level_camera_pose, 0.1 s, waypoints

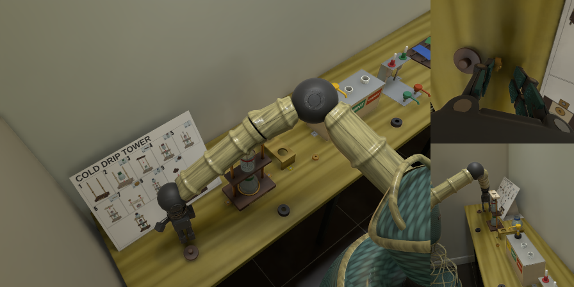R -216 1091 510, 0 100 0, -34 0 94, 42. Camera 1885, -8 77 63, 99 10 0
R446773377500600500466500594042

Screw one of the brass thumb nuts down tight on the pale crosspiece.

R445771379500600499466501594042
